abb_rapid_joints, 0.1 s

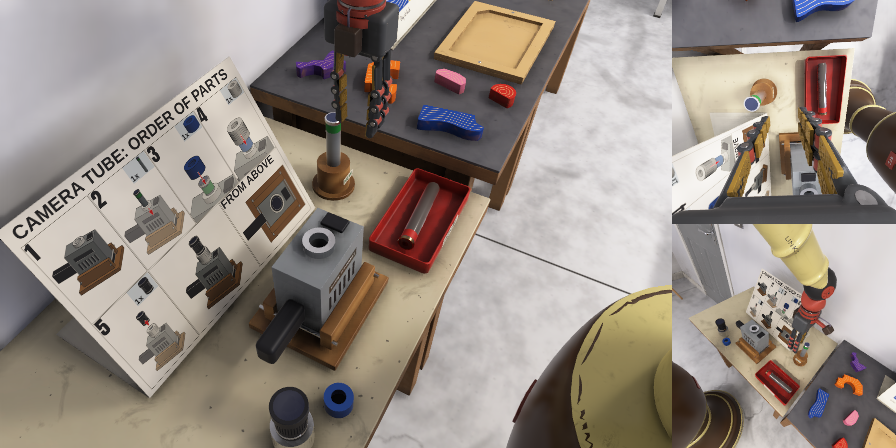R joints 18 29 11 95 0 45 -115, 607 -183 206, -1 0 -100, -99 -13 1, 46. Torso joints 263. Camera 213 402 756, 39 -53 -75, -80 -60 0
MoveAbsJ [17.7,29.4,10.8,95.5,0.1,44.8,-115.5], vmax, fine, tool0;
g_MoveTo 46.0;
Set_torso [262.8];

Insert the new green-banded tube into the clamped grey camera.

MoveAbsJ [17.6,34.5,9.3,88.8,0.2,47.7,-115.4], vmax, fine, tool0;
